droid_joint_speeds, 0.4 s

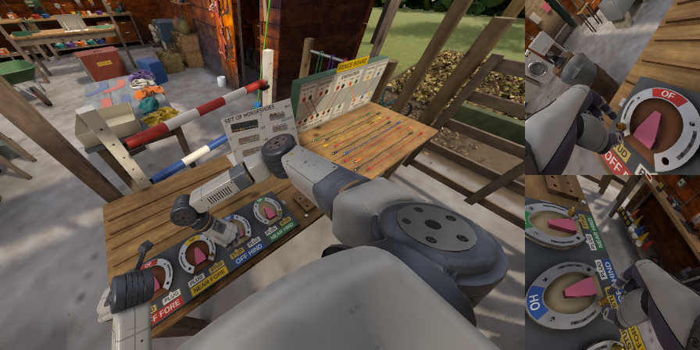R joints 71 14 -106 87 91 -100 -147, 394 -86 933, 0 0 -100, -72 -69 0, 11, tips 14 29 124, 15 65 125, 7 44 74, -10 40 66, -22 39 59. L joints -8 6 -18 121 -34 -102 70, 391 237 932, 0 0 -100, -48 -88 0, 11, tips 15 -28 124, 15 -65 126, 6 -43 74, -10 -40 66, -21 -39 60. Torso joints 864. Base. Camera 115 -44 1573, 55 -37 -75, -55 -83 0

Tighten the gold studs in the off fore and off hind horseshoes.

[-0.07, -0.03, -0.03, -0.09, -0.06, 0.05, -0.04, 0.89, 0.000, 0.000, 0.000, 0.000, 0.000, 0.000, 0.000, 0.000, 0.000, 0.000, 0.000, 0.000, 0.000, 0.000, 0.000, -0.04, 0.00, 0.00, -0.11, 0.00, 0.12, 0.07, 0.89, 0.000, 0.000, 0.000, 0.000, 0.000, 0.000, 0.000, 0.000, 0.000, 0.000, 0.000, 0.000, 0.000, 0.000, 0.000, 0.000, 0.000, 0.000, 0.000]
